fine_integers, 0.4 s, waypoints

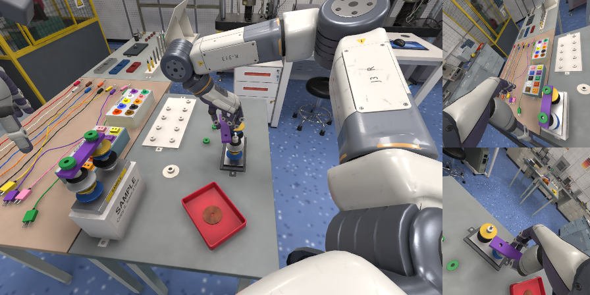R 497 -333 164, 0 1 -100, -52 -85 -1, 22, tips 15 28 124, 24 65 125, 6 65 125, -10 42 56, -22 42 51. L 524 63 328, 0 0 -100, -100 0 0, 96, tips 15 12 123, 21 -106 124, 4 -106 125, -13 -107 122, -28 -104 102. Base. Head -36 45. Camera 116 -48 538, 58 -42 -70, -58 -81 0
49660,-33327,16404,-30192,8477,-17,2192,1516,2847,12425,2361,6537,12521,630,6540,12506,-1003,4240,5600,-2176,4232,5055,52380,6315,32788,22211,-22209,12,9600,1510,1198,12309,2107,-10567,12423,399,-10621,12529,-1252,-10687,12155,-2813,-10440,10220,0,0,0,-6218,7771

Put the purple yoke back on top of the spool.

47698,-36905,19027,-29308,11146,40,712,1642,4299,12019,2263,5769,12313,635,5861,12306,-1015,4262,5580,-2137,4233,5046,52384,6319,32815,22216,-22215,7,9600,1510,1198,12309,2107,-10567,12423,399,-10621,12529,-1252,-10687,12155,-2813,-10440,10220,-6,-3,3,-6214,7771
